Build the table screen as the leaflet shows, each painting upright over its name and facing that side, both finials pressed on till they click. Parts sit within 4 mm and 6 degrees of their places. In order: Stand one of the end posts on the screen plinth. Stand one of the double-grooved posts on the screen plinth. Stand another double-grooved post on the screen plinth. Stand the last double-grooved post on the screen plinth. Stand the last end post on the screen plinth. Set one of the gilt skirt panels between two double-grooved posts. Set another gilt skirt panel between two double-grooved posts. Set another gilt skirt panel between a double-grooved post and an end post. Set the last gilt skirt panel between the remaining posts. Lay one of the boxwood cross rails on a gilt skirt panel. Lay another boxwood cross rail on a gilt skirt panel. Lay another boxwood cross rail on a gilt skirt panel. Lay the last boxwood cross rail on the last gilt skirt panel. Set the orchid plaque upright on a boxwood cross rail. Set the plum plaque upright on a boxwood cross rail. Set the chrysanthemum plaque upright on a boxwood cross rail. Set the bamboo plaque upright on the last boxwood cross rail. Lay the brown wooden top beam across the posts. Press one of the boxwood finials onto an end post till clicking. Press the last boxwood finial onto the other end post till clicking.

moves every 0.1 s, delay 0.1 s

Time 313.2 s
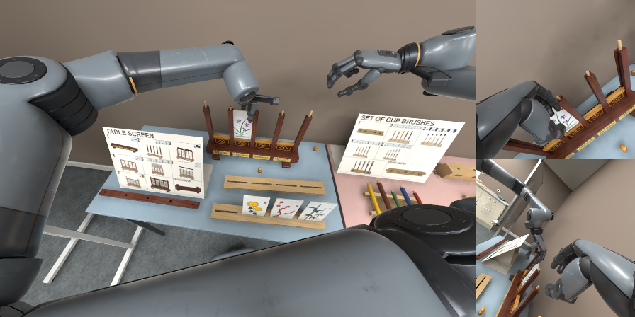C555 R575566363454588514417452528031t517523624i526570624m506570624r487540567e618521268 L513599366502600504482505402027t517475623i525432624m506432624r487460566e430532301 E488555

L524517453498499501500
L524517453497498501500
L523517453497498501500
L523517453497499500500
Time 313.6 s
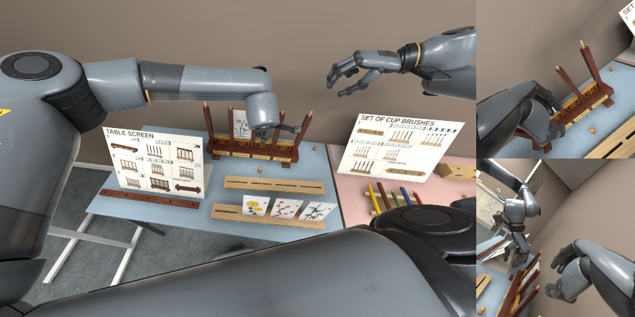C555 R574566363454588514417452528031t517523624i526570624m506570624r487540567e618521268 L523605348501600502484502401027t517475623i525432624m506432625r487460566e435532302 E488555

L523518453497499500500
L522518452496498501500
L522518453496498501500
L523518454496498501500
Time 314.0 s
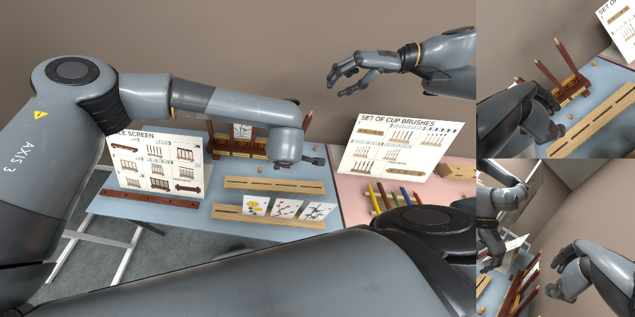C555 R574566363454588514417452528031t517523624i526570624m506570624r487540567e618521268 L535614324500600496487496401027t517475623i525432624m506432625r487460566e449535303 E488555

L522517457496497501500
L519516462496497501500e528517497
L514512471496498501500
L509508482
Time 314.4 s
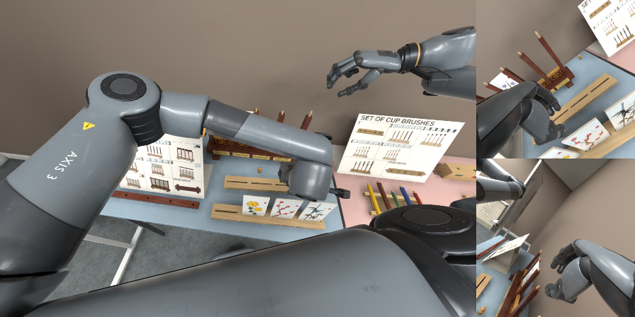C555 R574566363454588514417452528031t517523624i526570624m506570624r487540567e618521268 L544622306499600490491490401027t517475623i525432624m506432625r487460566e460542302 E488555

L504504491499500500500
L501501497
hold
hold
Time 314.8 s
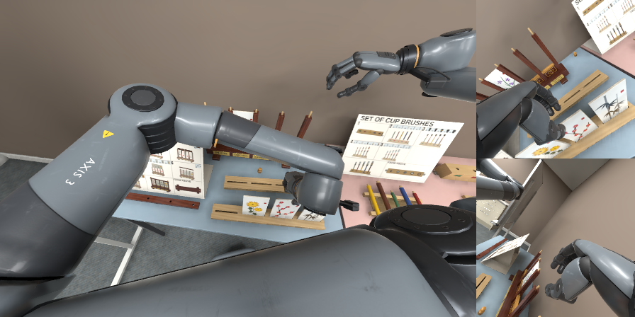C555 R574567363454588514417452528031t517523624i526570624m506570624r487540567e618521268 L546624303499599489492489401027t517475623i525432624m506432625r487460566e462542301 E488555

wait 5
L500500501
hold
hold
L500499500
hold
